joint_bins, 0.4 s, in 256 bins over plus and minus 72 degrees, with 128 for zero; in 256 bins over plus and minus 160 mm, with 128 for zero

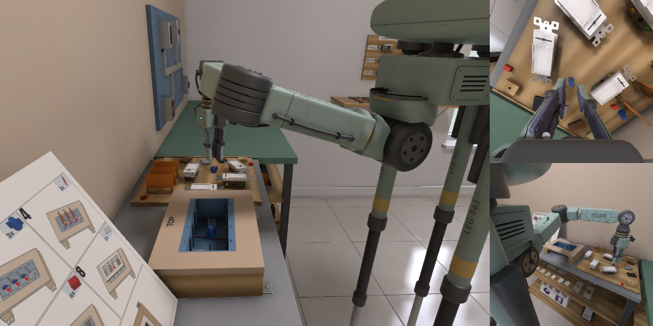R joints -7 107 88 102 73 89 -33, 575 -356 74, 0 0 -100, 88 48 0, 20. Torso joints 591. Base. Camera 700 553 405, -23 -90 -37, -97 23 2

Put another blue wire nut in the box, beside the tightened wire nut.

128 127 133 130 130 123 109 42 128 128 128 128
